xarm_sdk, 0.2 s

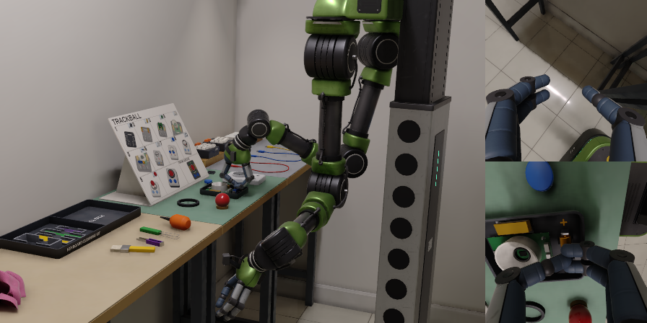R 449 57 824, 0 0 -100, -99 -12 0, 0, tips 0 -2 126, 12 3 129, -12 3 129. L 210 552 659, 44 37 -82, 64 -77 0, 44, tips 0 31 145, 12 -30 147, -12 -30 146. Base. Camera -529 1839 1379, 46 -86 -22, -88 -48 2
right.set_servo_cartesian([448.9, 57.1, 823.7, -180.0, -0.1, -83.1])
right.set_gripper_position(0)
right.move_thumb(0.0, -2.5, 126.3)
right.move_index(11.5, 2.6, 128.7)
right.move_middle(-11.5, 2.8, 128.6)
left.set_servo_cartesian([210.5, 552.3, 659.0, 179.9, -34.8, 40.1])
left.set_gripper_position(297)
left.move_thumb(0.0, 31.1, 145.5)
left.move_index(11.5, -30.3, 146.7)
left.move_middle(-11.5, -30.0, 146.3)
base.move(0.0, 0.0, 0.0)

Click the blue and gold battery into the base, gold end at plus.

right.set_servo_cartesian([448.6, 56.8, 807.5, -180.1, -0.2, -83.1])
right.set_gripper_position(3)
right.move_thumb(0.0, 4.6, 121.8)
right.move_index(11.5, -3.4, 125.2)
right.move_middle(-11.5, -3.2, 125.1)
left.set_servo_cartesian([210.4, 552.3, 659.0, 179.9, -34.8, 40.0])
left.set_gripper_position(299)
left.move_thumb(0.0, 30.7, 145.5)
left.move_index(11.5, -30.4, 146.6)
left.move_middle(-11.5, -30.1, 146.3)
base.move(-0.2, 0.2, 0.0)
